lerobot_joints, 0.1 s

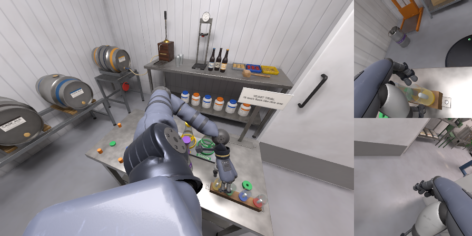R joints 104 33 -76 110 -107 97 -106, 516 -82 444, 0 0 -100, 100 0 0, 96, tips 15 -12 123, 21 106 124, 4 106 125, -13 107 122, -28 104 102. L joints 41 79 -72 123 100 -48 -64, 320 244 105, 0 0 -100, 4 100 0, 47, tips 15 -17 124, 24 -78 125, 6 -78 125, -10 -40 66, -21 -39 59. Torso joints 753. Head 75 41. Camera 73 82 693, 20 73 -66, 96 -27 0
{"right_j1.pos": 104.3, "right_j2.pos": 32.9, "right_j3.pos": -76.2, "right_j4.pos": 110.1, "right_j5.pos": -107.5, "right_j6.pos": 97.3, "right_j7.pos": -106.2, "right_grip.pos": 100, "right_thumb_x.pos": 14.9, "right_thumb_y.pos": -12.0, "right_thumb_z.pos": 123.1, "right_index_x.pos": 21.1, "right_index_y.pos": 105.6, "right_index_z.pos": 124.2, "right_middle_x.pos": 3.9, "right_middle_y.pos": 106.3, "right_middle_z.pos": 125.3, "right_ring_x.pos": -12.5, "right_ring_y.pos": 106.7, "right_ring_z.pos": 121.6, "right_little_x.pos": -28.1, "right_little_y.pos": 104.4, "right_little_z.pos": 102.2, "left_j1.pos": 41.1, "left_j2.pos": 78.9, "left_j3.pos": -72.3, "left_j4.pos": 122.8, "left_j5.pos": 100.1, "left_j6.pos": -47.7, "left_j7.pos": -64.1, "left_grip.pos": 49, "left_thumb_x.pos": 15.1, "left_thumb_y.pos": -16.6, "left_thumb_z.pos": 124.2, "left_index_x.pos": 23.7, "left_index_y.pos": -78.2, "left_index_z.pos": 125.2, "left_middle_x.pos": 6.1, "left_middle_y.pos": -78.4, "left_middle_z.pos": 125.4, "left_ring_x.pos": -9.6, "left_ring_y.pos": -40.2, "left_ring_z.pos": 65.6, "left_little_x.pos": -21.1, "left_little_y.pos": -39.0, "left_little_z.pos": 59.1, "t1.pos": 753.2, "pan.pos": 74.5, "tilt.pos": 41.0}

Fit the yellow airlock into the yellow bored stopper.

{"right_j1.pos": 104.3, "right_j2.pos": 32.9, "right_j3.pos": -76.2, "right_j4.pos": 110.1, "right_j5.pos": -107.5, "right_j6.pos": 97.3, "right_j7.pos": -106.2, "right_grip.pos": 100, "right_thumb_x.pos": 14.9, "right_thumb_y.pos": -12.0, "right_thumb_z.pos": 123.1, "right_index_x.pos": 21.1, "right_index_y.pos": 105.6, "right_index_z.pos": 124.3, "right_middle_x.pos": 3.9, "right_middle_y.pos": 106.3, "right_middle_z.pos": 125.3, "right_ring_x.pos": -12.6, "right_ring_y.pos": 106.7, "right_ring_z.pos": 121.6, "right_little_x.pos": -28.2, "right_little_y.pos": 104.3, "right_little_z.pos": 102.2, "left_j1.pos": 39.9, "left_j2.pos": 77.9, "left_j3.pos": -73.1, "left_j4.pos": 121.6, "left_j5.pos": 99.1, "left_j6.pos": -46.3, "left_j7.pos": -64.9, "left_grip.pos": 27, "left_thumb_x.pos": 15.1, "left_thumb_y.pos": -27.6, "left_thumb_z.pos": 124.2, "left_index_x.pos": 23.7, "left_index_y.pos": -66.2, "left_index_z.pos": 125.2, "left_middle_x.pos": 6.1, "left_middle_y.pos": -66.4, "left_middle_z.pos": 125.4, "left_ring_x.pos": -9.7, "left_ring_y.pos": -40.7, "left_ring_z.pos": 65.5, "left_little_x.pos": -20.9, "left_little_y.pos": -39.3, "left_little_z.pos": 60.4, "t1.pos": 753.2, "pan.pos": 74.4, "tilt.pos": 41.0}
